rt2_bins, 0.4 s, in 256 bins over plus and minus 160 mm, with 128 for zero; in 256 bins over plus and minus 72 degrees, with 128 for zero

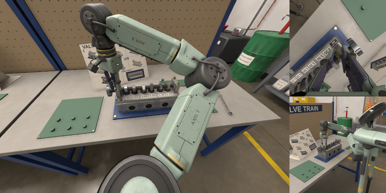R 604 80 175, 0 0 -100, 66 75 0, 20. Base. Head -7 45. Camera 237 -10 459, 70 -9 -70, -12 -99 0

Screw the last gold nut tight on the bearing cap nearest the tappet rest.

0 128 126 128 128 128 217 211 128 128 128 128 128
